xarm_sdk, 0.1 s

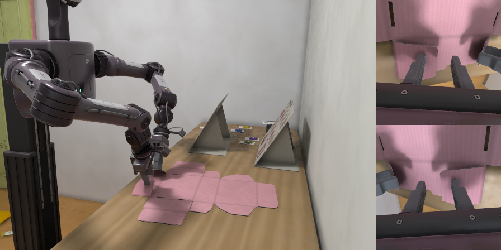R 393 -25 51, 2 45 -89, 1 -89 -45, 40. L 394 86 51, 1 -45 -89, 0 -89 45, 40. Base. Camera 737 -1063 503, -19 96 -23, 98 19 2
right.set_servo_cartesian([392.8, -25.3, 50.7, -153.1, -1.0, 0.0])
right.set_gripper_position(312)
left.set_servo_cartesian([393.6, 86.0, 50.7, 153.0, -0.7, 0.2])
left.set_gripper_position(310)
base.move(0.0, 0.0, 0.0)

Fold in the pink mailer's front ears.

right.set_servo_cartesian([393.6, -19.7, 32.6, -150.3, 0.0, 0.0])
left.set_servo_cartesian([394.2, 79.5, 33.0, 150.3, -0.1, 0.2])
base.move(0.1, 0.0, 0.0)
